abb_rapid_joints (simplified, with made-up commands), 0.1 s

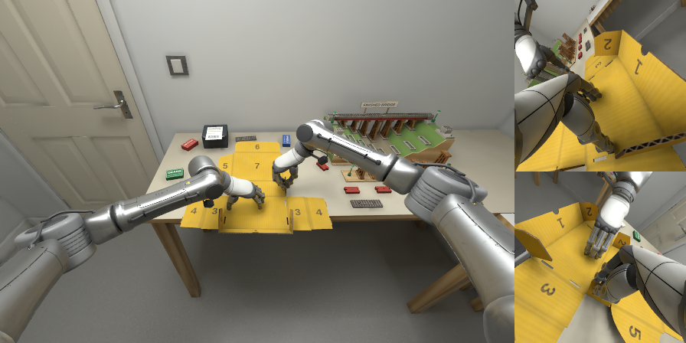R joints 61 37 -55 77 92 -70 -49, 703 -120 914, 2 -9 -100, -2 100 -9, 0, tips 17 42 134, 26 56 136, 6 56 135, -11 54 131. L joints 49 36 -58 98 66 -53 -23, 642 31 867, 16 -1 -99, -14 99 -3, 95, tips 9 5 134, 25 -105 136, 7 -106 135, -11 -107 132. Torso joints 773. Base. Camera 138 -2 1480, 75 -2 -66, -2 -100 0
T_ROB_R: MoveAbsJ [61.5,37.3,-55.4,77.1,92.4,-69.9,-48.8], v10, fine, tool0;
T_ROB_R: g_MoveTo 0.0;
T_ROB_R: Set_thumb [17.1,41.8,134.1];
T_ROB_R: Set_index [25.6,56.1,135.9];
T_ROB_R: Set_middle [6.3,55.5,135.3];
T_ROB_R: Set_ring [-11.4,53.9,131.2];
T_ROB_L: MoveAbsJ [49.2,35.7,-58.2,98.0,65.9,-53.2,-23.3], v10, fine, tool0;
T_ROB_L: g_MoveTo 94.6;
T_ROB_L: Set_thumb [9.5,5.3,133.8];
T_ROB_L: Set_index [24.7,-104.9,135.9];
T_ROB_L: Set_middle [6.5,-106.0,135.1];
T_ROB_L: Set_ring [-11.0,-106.8,131.8];
Set_torso [773.4];
Set_base [0.0,0.0,0.0];

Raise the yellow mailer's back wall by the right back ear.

T_ROB_R: MoveAbsJ [57.8,41.5,-56.4,88.8,83.7,-62.8,-43.9], v500, fine, tool0;
T_ROB_R: Set_thumb [18.8,61.5,126.1];
T_ROB_R: Set_index [22.8,44.4,130.9];
T_ROB_R: Set_middle [5.8,50.7,132.8];
T_ROB_R: Set_ring [-11.3,50.8,130.2];
T_ROB_L: MoveAbsJ [49.1,35.1,-59.0,96.8,65.2,-53.4,-23.5], v60, fine, tool0;
T_ROB_L: g_MoveTo 91.9;
T_ROB_L: Set_thumb [9.4,2.4,133.6];
T_ROB_L: Set_index [25.7,-105.2,136.6];
T_ROB_L: Set_ring [-10.9,-106.9,131.8];
Set_torso [772.5];
